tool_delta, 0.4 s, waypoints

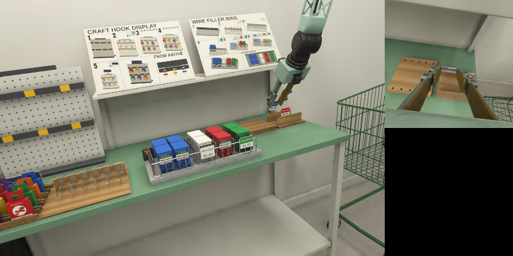R 397 304 1184, -18 82 55, 95 0 31, 53. Base. Camera 425, -4 32 95, 99 12 0

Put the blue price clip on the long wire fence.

R494411451500499500491 B500500500
